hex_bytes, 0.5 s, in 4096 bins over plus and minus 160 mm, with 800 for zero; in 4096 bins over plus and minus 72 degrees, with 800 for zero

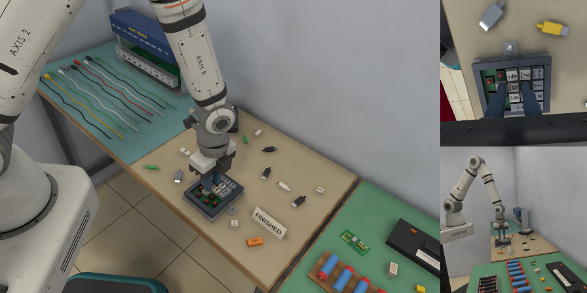R 4 611 499, -1 100 0, 68 0 73, 23. Base. Camera 1479, 3 69 72, 100 -4 0

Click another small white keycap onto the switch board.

8008017B5800800800FFF800800800
